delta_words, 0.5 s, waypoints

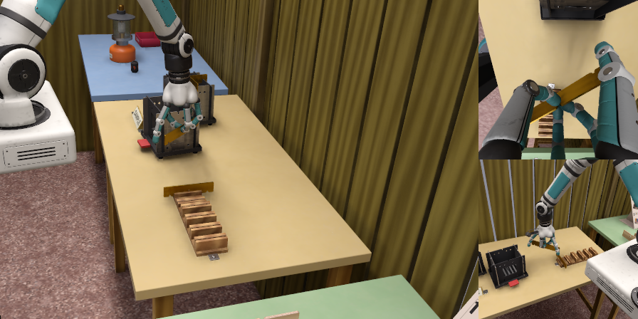R -121 656 1403, 7 100 -4, 88 -8 -47, 1, tips 0 -7 131, 90 -30 145, 5 8 134, -6 8 134, -89 -29 145. Base. Camera 1637, 3 47 88, 100 -7 0

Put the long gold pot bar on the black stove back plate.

R left 22 up 36 away 82 ccw 21 open 4t500517483i499501500m489482481r512483480l500500500 B500500500
